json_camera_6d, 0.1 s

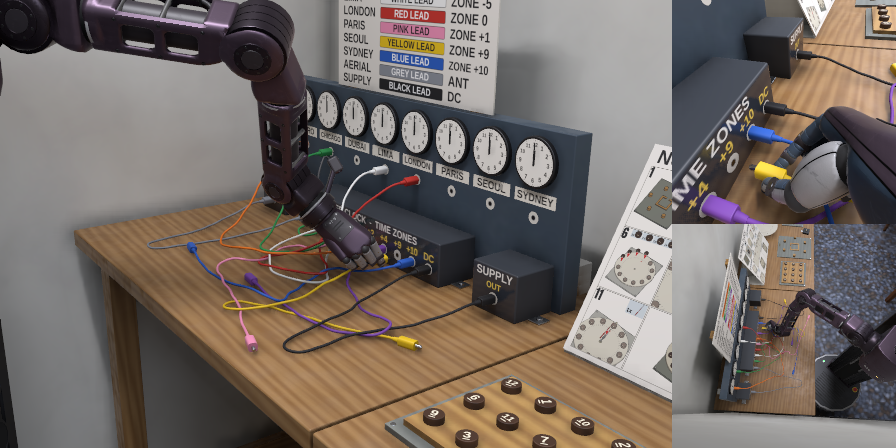R 65 58 1330, 46 56 69, 56 41 -72, 2, tips 15 29 104, 13 50 105, 5 37 54, -9 35 48, -19 35 44. Base. Camera 492, 0 -95 -31
{"arm": {"position": [0.065, 0.058, 1.330], "rotation": [0.685, -0.717, 0.127, 0.564, 0.413, -0.715], "gripper": 0.002, "thumb": [0.015, 0.029, 0.104], "index": [0.013, 0.050, 0.105], "middle": [0.005, 0.037, 0.054], "ring": [-0.009, 0.035, 0.048], "little": [-0.019, 0.035, 0.044]}, "base": [0.000, 0.000, 0.000]}

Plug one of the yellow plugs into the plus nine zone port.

{"arm": {"position": [0.074, 0.056, 1.335], "rotation": [0.674, -0.726, 0.133, 0.578, 0.407, -0.707], "gripper": 0.000, "thumb": [0.016, 0.036, 0.102], "index": [0.014, 0.044, 0.103], "middle": [0.005, 0.037, 0.054], "ring": [-0.009, 0.035, 0.049], "little": [-0.018, 0.034, 0.045]}, "base": [0.000, 0.000, -0.001]}
